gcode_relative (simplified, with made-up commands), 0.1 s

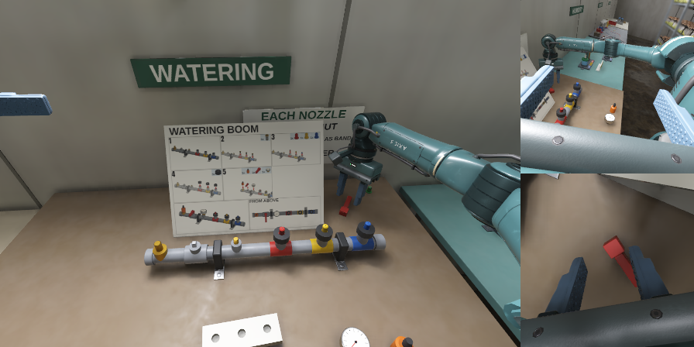R 540 -412 76, -11 9 -99, 93 37 -7, 47. L 362 141 449, -8 -99 -7, -100 8 0, 110. Base. Camera 113 -24 548, 77 -22 -60, -28 -96 0

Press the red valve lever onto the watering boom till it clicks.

T1 G91 G1 X1.8 Y-0.7 Z-4.6 A0.9 B-0.5 C5.9 S47.0
